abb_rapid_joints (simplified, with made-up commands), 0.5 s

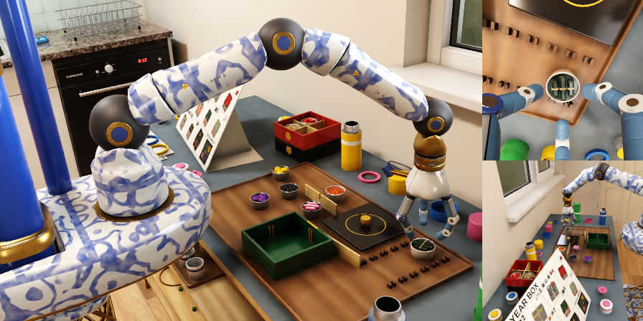R joints 17 64 -18 64 19 54 -26, 596 -268 79, 0 -1 -100, 98 -19 0, 51, tips 0 -34 146, 29 17 146, -29 17 147. Torso joints 555. Base. Camera -153 -939 725, 40 81 -43, 88 -47 -8
MoveAbsJ [17.2,64.4,-17.7,63.8,19.1,54.0,-25.7], v10, fine, tool0;
g_MoveTo 51.5;
Set_thumb [0.0,-34.0,146.3];
Set_index [29.1,16.9,146.5];
Set_middle [-29.3,16.6,146.8];
Set_torso [555.4];
Set_base [0.0,0.0,0.0];

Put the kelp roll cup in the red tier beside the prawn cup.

MoveAbsJ [17.4,66.8,-17.1,63.5,19.3,51.9,-26.1], v50, fine, tool0;
g_MoveTo 51.6;
Set_thumb [0.0,-33.6,146.2];
Set_index [29.1,17.0,146.4];
Set_middle [-29.3,16.6,146.7];
